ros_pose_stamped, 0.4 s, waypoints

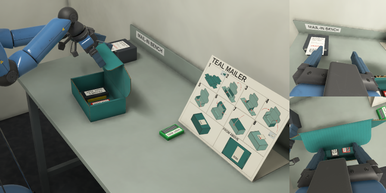R 552 10 218, 47 5 -88, 11 -99 0, 94. L 657 264 156, 91 3 -41, 4 -100 3, 94. Base. Camera 201 -1546 1055, 28 79 -54, 94 -33 1
right_pose: {position: {x: 0.5522, y: 0.0104, z: 0.2183}, orientation: {x: -0.968, y: -0.054, z: -0.243, w: 0.014}}
right_gripper: {position: 0.0940}
left_pose: {position: {x: 0.6566, y: 0.2645, z: 0.1564}, orientation: {x: 0.838, y: 0.027, z: 0.545, w: 0.001}}
left_gripper: {position: 0.0940}
base: {forward: 0.0000, left: 0.0000, turn_left: 0.000}

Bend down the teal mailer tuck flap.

right_pose: {position: {x: 0.5718, y: 0.0124, z: 0.1867}, orientation: {x: -0.969, y: -0.055, z: -0.242, w: 0.015}}
left_pose: {position: {x: 0.6578, y: 0.2647, z: 0.1552}, orientation: {x: 0.838, y: 0.027, z: 0.545, w: 0.001}}
